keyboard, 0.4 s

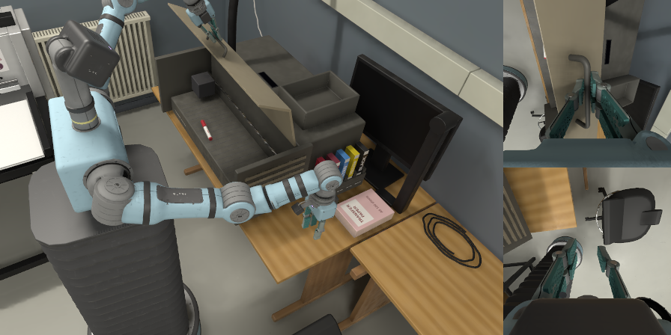R 234 986 691, 0 100 0, 38 0 -93, 36. L -98 791 1413, 39 89 22, 78 -45 43, 9. Camera 2112, 4 73 68, 100 -5 0

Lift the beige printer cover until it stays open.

L> s1 z21
